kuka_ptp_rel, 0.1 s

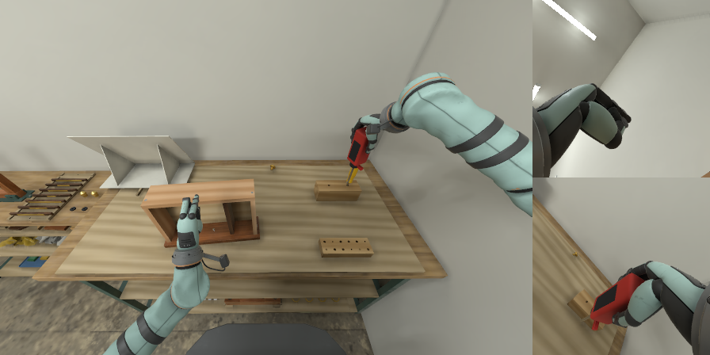R joints 57 66 -31 109 89 -98 71, 526 -262 398, 12 0 -99, 99 9 12, 34, tips -2 15 102, 20 60 105, 4 64 106. L joints -6 27 -36 124 -101 -61 127, 385 175 332, 99 9 8, 8 1 -100, 0, tips 18 -37 68, 15 -40 105, 5 -37 63. Torso joints 387. Base. Head 0 42. Camera 84 0 684, 73 0 -68, 0 -100 0

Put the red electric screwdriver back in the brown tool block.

R: PTP_REL {A1 1.95, A2 1.47, A3 -2.10, A4 0.06, A5 0.68, A6 1.39, A7 0.28}
R: GRIP(19.6)
L: PTP_REL {A1 0.31, A2 0.26, A3 0.13, A4 0.72, A5 0.67, A6 0.22, A7 -0.83}
SET_torso({t1 -10.8})
